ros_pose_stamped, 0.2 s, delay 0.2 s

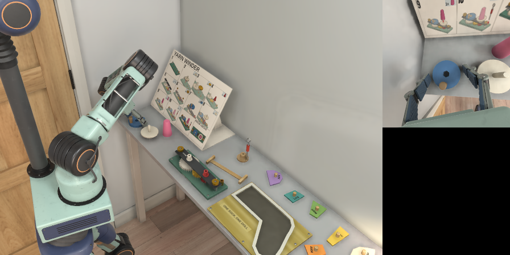R 342 537 24, 42 24 -88, 49 -87 -1, 96. Base. Camera 23 -921 1176, 29 72 -63, 93 -38 0
pose: {position: {x: 0.3418, y: 0.5369, z: 0.0240}, orientation: {x: -0.938, y: -0.243, z: -0.240, w: 0.066}}
gripper: {position: 0.0958}
base: {forward: 0.0000, left: 0.0000, turn_left: 0.000}

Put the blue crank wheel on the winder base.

pose: {position: {x: 0.3418, y: 0.5366, z: 0.0249}, orientation: {x: -0.938, y: -0.243, z: -0.240, w: 0.066}}
gripper: {position: 0.0677}
